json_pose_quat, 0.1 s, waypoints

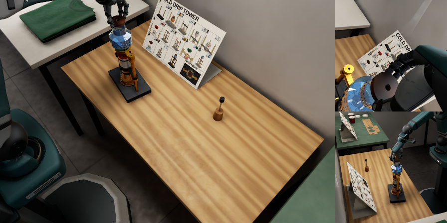R 599 187 371, 0 0 -100, 95 31 0, 50, tips 15 12 124, 24 77 125, 6 78 125. Base. Camera 155 -549 966, 39 41 -82, 72 -69 0
{"arm": {"position": [0.599, 0.187, 0.371], "rotation": [0.001, 0.589, 0.808, -0.002], "gripper": 0.050, "thumb": [0.015, 0.012, 0.124], "index": [0.024, 0.077, 0.125], "middle": [0.006, 0.078, 0.125]}, "base": [0.000, 0.000, 0.000]}

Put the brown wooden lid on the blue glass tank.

{"arm": {"position": [0.597, 0.188, 0.359], "rotation": [0.001, 0.589, 0.808, -0.003], "gripper": 0.037, "thumb": [0.015, 0.026, 0.123], "index": [0.024, 0.071, 0.124], "middle": [0.006, 0.070, 0.124]}, "base": [0.000, 0.000, 0.001]}
